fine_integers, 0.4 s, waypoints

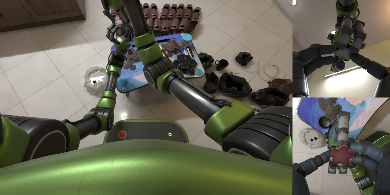R 599 119 575, -5 -8 -100, -56 -82 10, 22, tips 0 -20 129, 12 20 130, -12 19 130. L 596 124 593, 0 0 100, 66 -75 0, 27, tips 0 25 129, 12 -19 131, -12 -20 131. Camera 89 1 1000, 36 0 -93, 0 -100 0
59851,11929,57485,29144,-8962,-431,2237,0,-2017,12908,1151,1955,13027,-1152,1907,13034,59557,12417,59331,-20,16,-24225,2738,0,2496,12932,1152,-1947,13070,-1152,-1958,13106

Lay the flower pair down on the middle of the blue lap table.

59805,11984,57711,29140,-8963,-434,2208,0,-2009,12914,1151,1922,13023,-1151,1894,13042,59555,12415,59331,-20,16,-24226,2746,0,2346,12932,1151,-2147,13070,-1152,-2158,13106
